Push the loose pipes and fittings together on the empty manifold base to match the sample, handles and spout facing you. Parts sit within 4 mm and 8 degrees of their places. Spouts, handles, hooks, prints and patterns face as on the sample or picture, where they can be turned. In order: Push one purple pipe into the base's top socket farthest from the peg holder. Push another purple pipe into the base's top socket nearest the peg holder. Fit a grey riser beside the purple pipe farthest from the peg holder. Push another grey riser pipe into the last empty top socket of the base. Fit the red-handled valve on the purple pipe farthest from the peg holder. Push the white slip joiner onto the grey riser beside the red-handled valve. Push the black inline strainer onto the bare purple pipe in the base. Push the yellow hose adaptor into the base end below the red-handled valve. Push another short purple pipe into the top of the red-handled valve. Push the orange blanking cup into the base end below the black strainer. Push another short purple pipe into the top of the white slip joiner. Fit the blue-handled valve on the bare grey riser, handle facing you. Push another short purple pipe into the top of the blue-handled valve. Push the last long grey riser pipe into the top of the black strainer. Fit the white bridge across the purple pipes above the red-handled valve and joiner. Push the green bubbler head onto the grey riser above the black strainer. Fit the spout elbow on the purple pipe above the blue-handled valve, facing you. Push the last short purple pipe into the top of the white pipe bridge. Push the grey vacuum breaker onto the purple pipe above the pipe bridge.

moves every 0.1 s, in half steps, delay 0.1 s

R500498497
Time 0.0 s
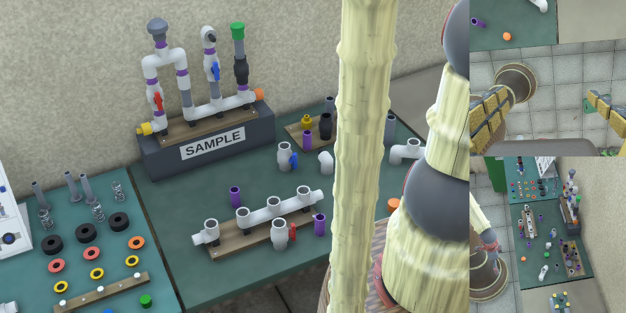C540 R639684486500600500594500534132e593545423

B503497500
B509488500
B518475500
B526464500
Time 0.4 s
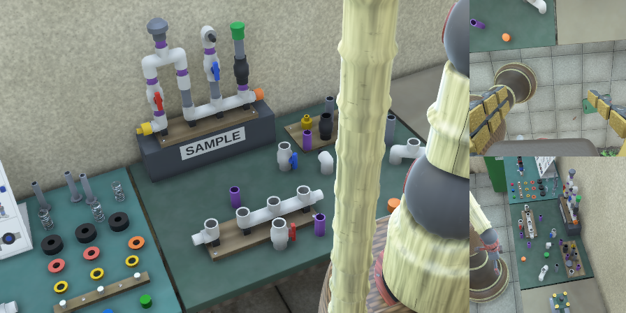C540 R641684490500600501594499534132e596545428

B533456500
B536451500
B537449500
B535452500
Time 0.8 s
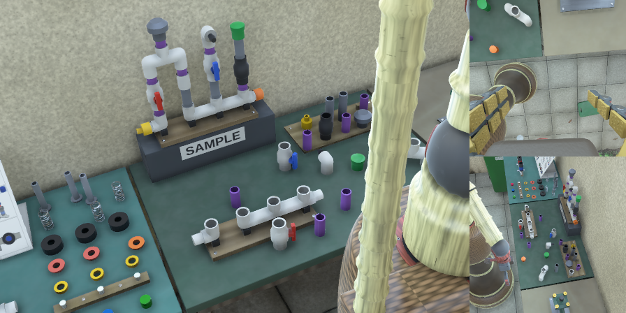C540 R655684511500600500594500534132e609545448

B531458500
B524467500
B516478500
hold
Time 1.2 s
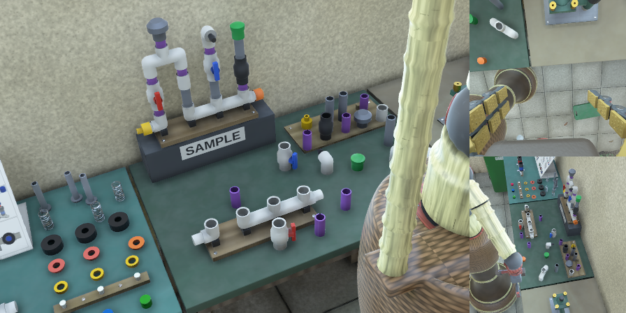C540 R665684525500600500594500534132e618545462

hold
R496498495
hold
hold
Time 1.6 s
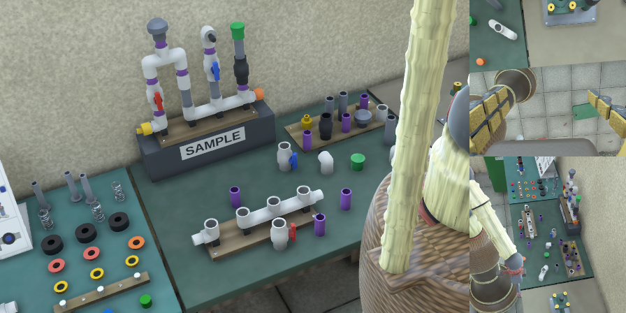C540 R665684525500600500594500534132e619545462

hold
hold
R495498497500500500460
R480504491500500500460
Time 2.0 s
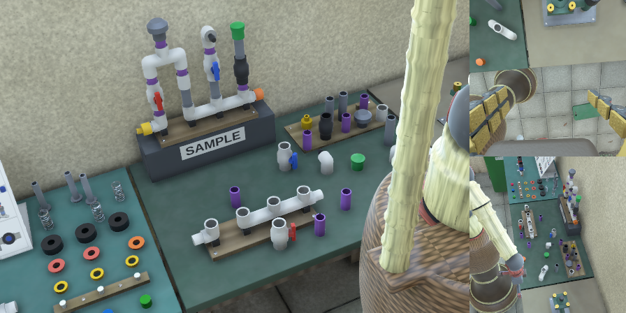C540 R665684525500600500594500534132e619545463

R459512485500500500460
R431522476
R413530470500498500460
R401536467500498500460
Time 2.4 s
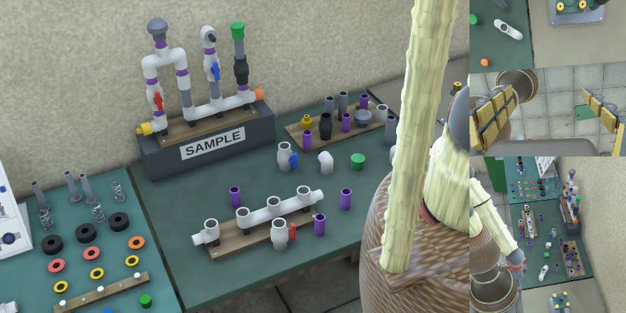C540 R655688523500600500594500534115e616545461

R399540465500500500460
R398540467502500501460
R399540465500500503460
R400538468500498503460
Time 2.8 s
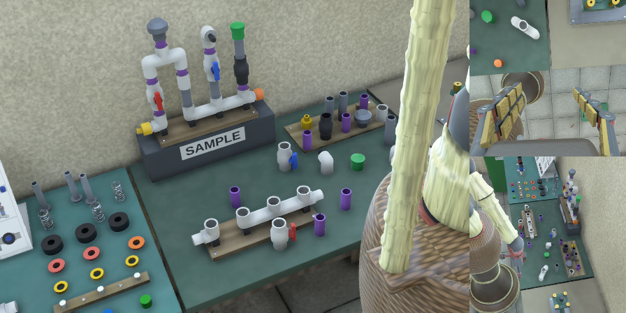C540 R632697516501600500594499534086e606544460

R400540468499498502460
R398540467
R399540465
R399540465
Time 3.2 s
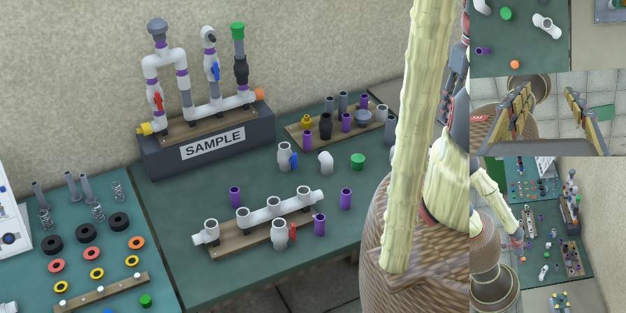C540 R611705510501600499594499535052e599545461

R400538468
R400540468
R400540468
R400540468
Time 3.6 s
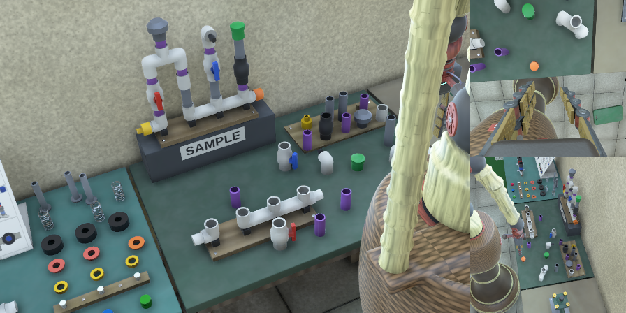C540 R593713505501600499594499535046e592547464

R400540468
R398540467500498503500
R398540467
R400540468
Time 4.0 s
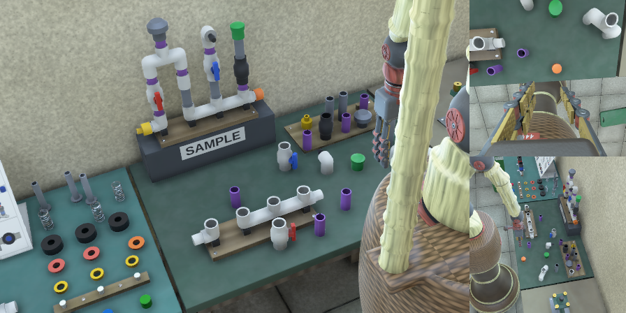C540 R570722498501600500593499536046e577553470

R400542471500500503500
R403542471
R406544473
R414546473
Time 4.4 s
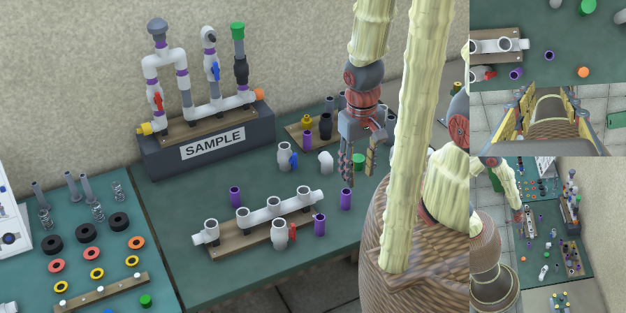C540 R550731493502600500593499536046e561560472

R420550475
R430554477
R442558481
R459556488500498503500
